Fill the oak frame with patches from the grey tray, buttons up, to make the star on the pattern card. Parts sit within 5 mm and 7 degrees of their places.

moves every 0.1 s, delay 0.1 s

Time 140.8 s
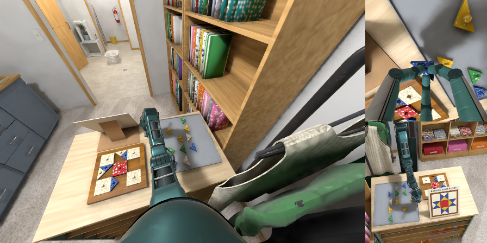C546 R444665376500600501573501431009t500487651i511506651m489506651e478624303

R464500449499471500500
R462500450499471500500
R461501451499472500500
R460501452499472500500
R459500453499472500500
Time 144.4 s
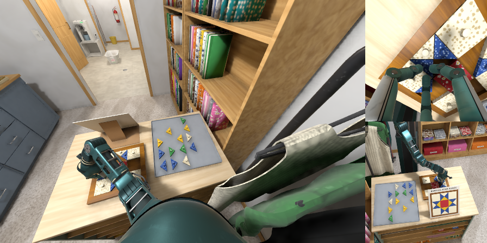C546 R391670314500600500587500549017t500483652i515509652m485508652e455630281

R527486514500512500500t500498501i502501501m498501501
R539491520500517499500
R547496524500520499500
R550499526500522500500
R551500526500523500500
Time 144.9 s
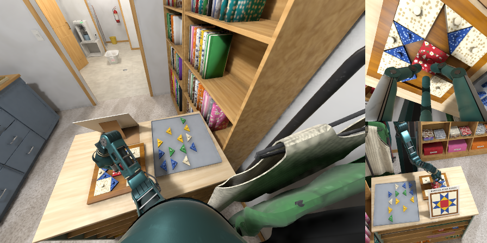C546 R410665323500600500597500524023t500480653i517510652m483510653e464635282

R551501526500523499500t500499500
R551501526500522499500
R550500526500522499500
R550501526500523499500
R551504526500523500500
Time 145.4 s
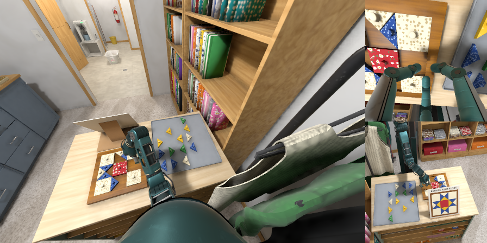C546 R437665337500600500598500481023t500479653i517510653m483510653e478640283

R550508525500522500500
R545511523501519499500
R539515520501517499500
R528514514500512499500
R517510508500508499500
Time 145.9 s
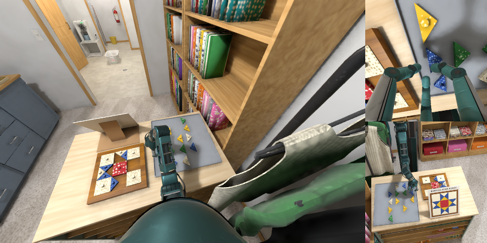C546 R461671349499600500585500447023t500479653i517510653m483510653e489642283

R507505504
hold
R500500500
hold
R500501500t500503500i497499500m503498500
R500507500t500505500i496497500m505497500
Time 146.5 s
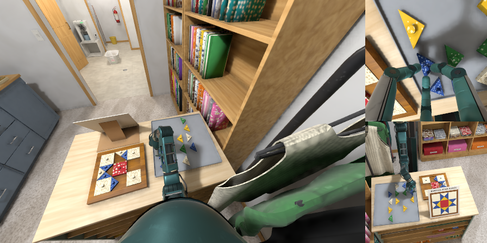C546 R464673351500600500583500444023t500479653i517510653m483510653e491643282

R499512500t500505500
R499510500t500505500i495497500m505497500
Rt500501499i499499499m501499499
Rt500504498i494497497m506497497
Rt500508495i489494493m511494493
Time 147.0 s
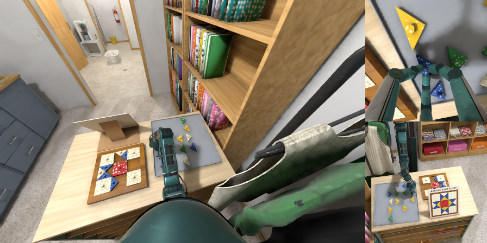C546 R463676351500600500583500444012t500485652i513507653m488507653e491643281

R500496500t500512494i485492491m515491491
R500490500t500511495i486492492m514492492
R497484499
R493480499
R482480498500499500500
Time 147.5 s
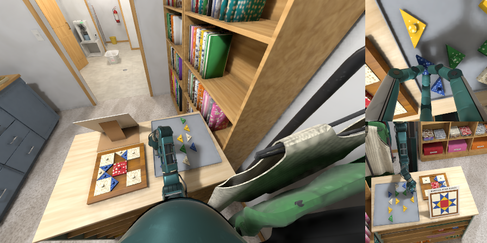C546 R463672351500600500583500444009t500487652i511506651m489506651e490643282

R471482497
R458489494500498500500
R449494494500497500500
R445499493
R445500493500498500500
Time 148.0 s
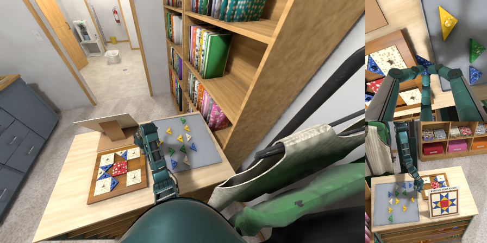C546 R443665348501600500585500447009t500487652i511506651m489506652e482639286

R445500493500497501500
R445500493500497501500
R445501493
R446502493500498500500
R451503494501497501500
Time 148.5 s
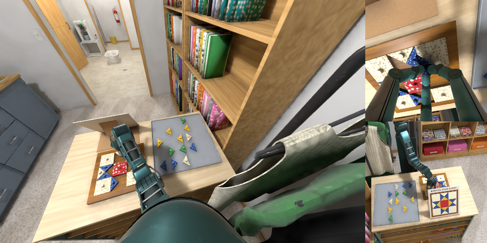C546 R413666345501600499586499450009t500487652i511506651m489506652e467633287

R458504495501498501500
R470504496
R482502497500499501500
R493501499
R498500500
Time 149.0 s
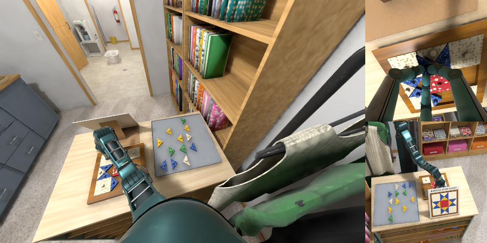C546 R396668342500600499588499453009t500487652i511506651m489506652e456626288

hold
hold
R500506500
R500512500
R500514500
R500513501
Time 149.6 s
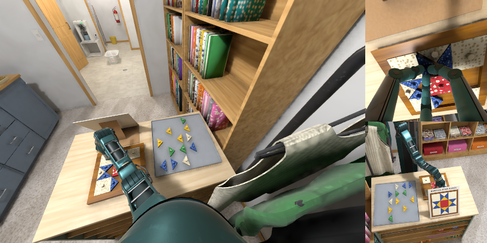C546 R395670342500600500588500453009t500487652i511506651m489506652e456626288

R500509501
R500506500
hold
hold
hold
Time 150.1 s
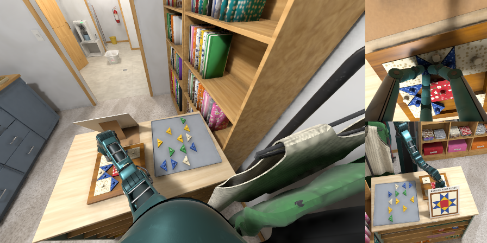C546 R395674343500600500588500453009t500487652i511506651m489506652e456626288

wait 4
R499502499t500505498i494496497m507496497
Rt500501500i499500500m501500500
Rt500499500i501500500m499500500
R500501500t500498500i501501500m499501500
R500498500t500498500i502501500m498501500
R500493500t500497500i502501500m497502500
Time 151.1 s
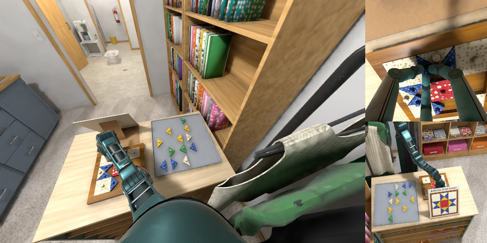C546 R395674343500600500588500453012t500485652i513507652m488507652e456626288

R502487502501501500500t500497500i503502500
R507483504501502501500m497502500
R518483510500505501500t500498500m497502500
R529486516500507500500i502501500
R541491523501510500500t500499500
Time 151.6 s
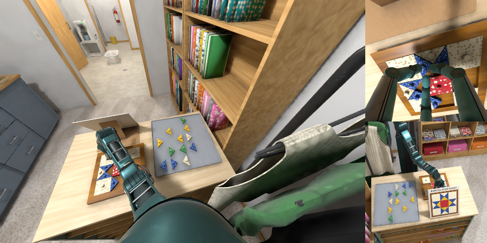C546 R399668345499600501586501450020t500481652i516509652m484509652e458627288

R550496528501512501500
R554499530500513501500
R554500530500513501500
R553500530501513501500
R553500529502514500500
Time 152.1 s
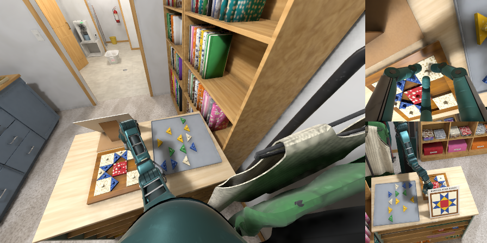C546 R424665359497600502573503432023t500480652i517510652m483510652e470631292

R554500529502514500500
R554499530501513501500
R554500530501513501500
R554500531502513500500
R554500530502513500500
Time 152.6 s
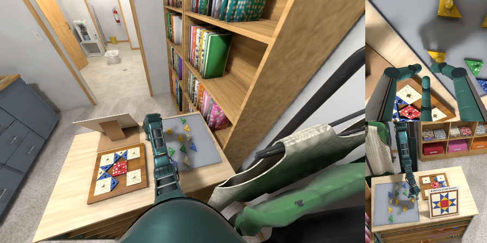C546 R453665375496600505554506416023t500480652i517510652m483510652e483631298

R553499530502514500500
R553499530502514500500
R554501530501513500500
R554504530501513500500
R553507529502513500500
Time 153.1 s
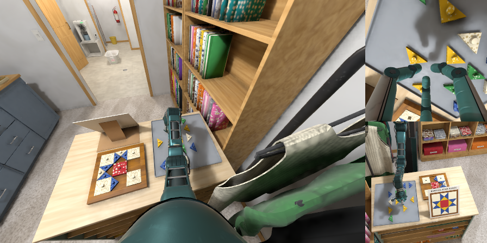C546 R482665391497600508532508405023t500480652i517510652m483510652e494625306

R548512526502512500500
R541514523501510500500
R528513516501507499500
R517510510501505499500
R507506504
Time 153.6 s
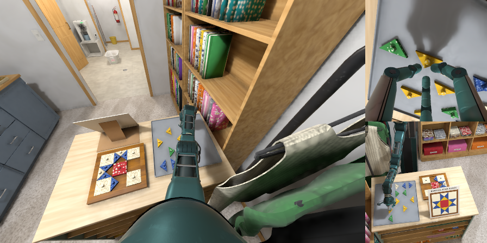C546 R506671404498600509512509401023t500480652i517510652m483510652e504613315

hold
R499500500
hold
R499501501t500502500i499499500m501499500
R499507501t500504500i497498500m503498500
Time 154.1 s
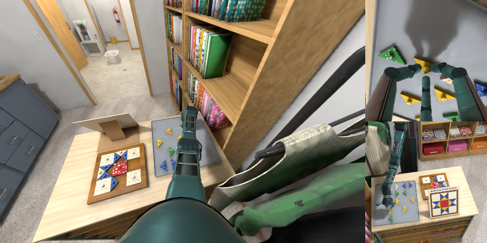C546 R508673405499600510510510401023t500480652i517510652m483510652e505611316

R499512501
R499510500t500504500i497498500m503498500
R500504500t500504500i496498500m504498500
R500502500t500504501
R500501500i496498500m503498500
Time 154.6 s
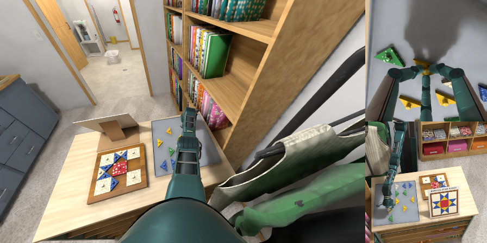C546 R508676406499599510510510401014t500486652i514508652m487508652e505609317

R500497500t500502498i497498498m503498498
R499492499t500507496i491495495m508495495
R497485498501499500500t500511493i486492491m513492491
R494480494501497500500
R486479486500493500500m512493493
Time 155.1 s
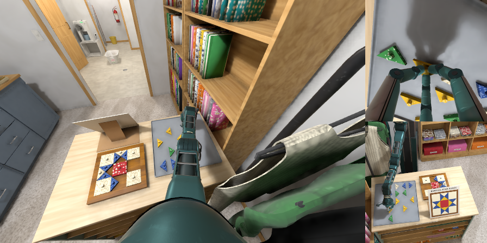C546 R507673405499599510511511401009t500488652i512507652m489506651e504612316

R476482476499489500500
R465489467499484500500
R458495460500480500500
R454499456500479501500
R453501455499479501500
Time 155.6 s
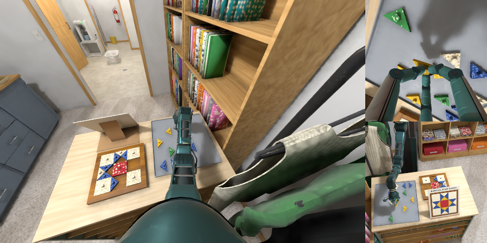C546 R493665391497599511533511406009t500488651i512507652m489506651e500626304

R454501455499478500500
R454501456499478500500
R453501456499478500500
R453501456499479501500
R453501455499478501500
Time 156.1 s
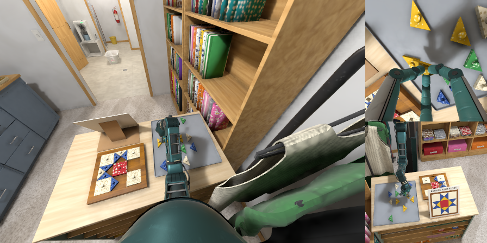C546 R468665367493599509567511427009t500488651i512507652m489506651e492638290

R453500455499478500500
R453500455499478500500
R453501456499479501500
R453501456499479501500
R453501456499478500500
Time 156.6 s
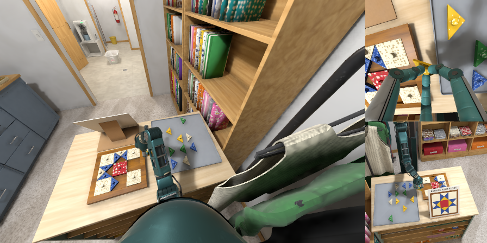C546 R443665343490599506590511458009t500488651i512507652m489506651e485643280

R454501456499478500500
R455502457499479501500
R459503460499481501500
R465504466499484501500
R475504476500489501500
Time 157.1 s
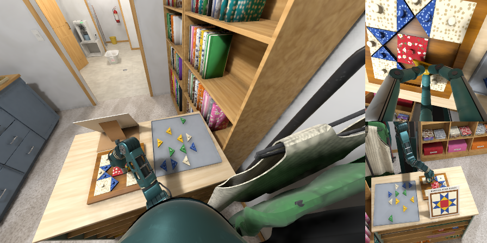C546 R419666320489599501599511496009t500488651i512507652m489506651e477644273

R484503486500493501500
R493501494
R498500498499499500500
hold
hold
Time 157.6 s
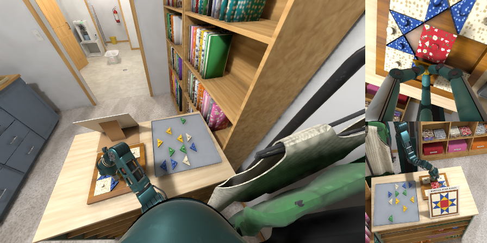C546 R411668313489599499599511508009t500488651i512507652m489506651e474644271

R500506500
R500511500501501498500
R501511500
R500508500
R500508500
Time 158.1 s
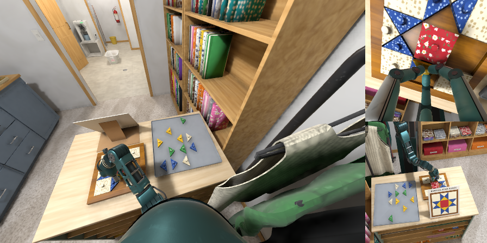C546 R411671313491600500599509507009t500488651i512507652m489506651e474644270

R500507501
R500505501
R500503500
R500502500
hold
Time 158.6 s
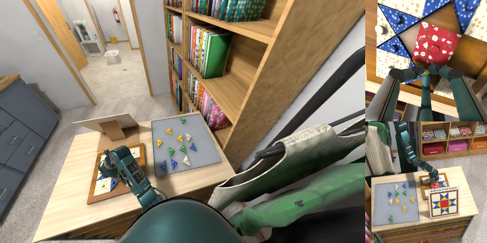C546 R411674313491600500599509507009t500488651i512507651m489506651e475645270

hold
R500501500t500505497i493496496m506497497
Rt500501500i499500500m501500500
Rt500499500i501500500m499500500
R500500500t500498500i501501500m499501500
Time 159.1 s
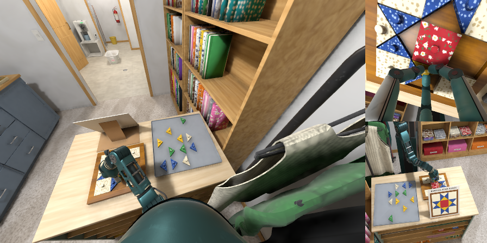C546 R411674313490600500599510507011t500487652i513507652m488507652e475645270

R500497500t500498500i502501500m498501500
R501493501t500498500i503501500m498501500
R503487501500501499500t500497500i503502500m497502500
R508484502500504499500t500497500i502501500
R519484505500509499500t500497500i502501500
R532487509500515498500t500497501i501501501m498501501
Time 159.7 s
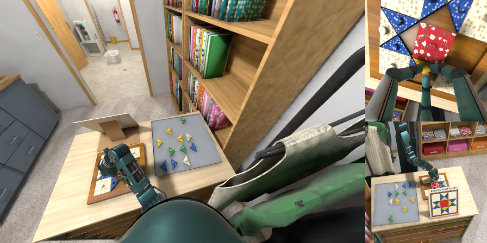C546 R413669313491600500600509504019t500483652i516509652m485509651e474644271

R546491513499521498500
R555496516499526498500
R559499517499528497500
R561500517499529497500
R561500517499529497500
